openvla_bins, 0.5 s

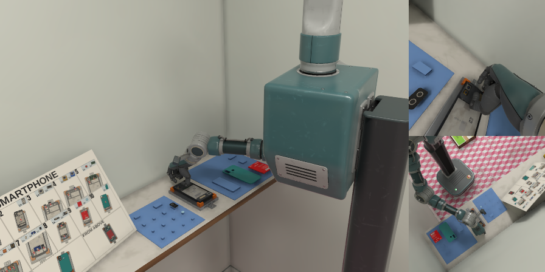R -94 188 1433, 5 91 41, -75 -24 62, 13, tips 16 28 103, 17 68 108, 6 43 74, -10 41 66, -22 39 60. Base. Camera 1630, -5 -91 -41

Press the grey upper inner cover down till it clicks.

135 101 122 130 145 135 134 125 106 134 127 140 134 128 128 128 128 128 128 128 128 128 128 128 128
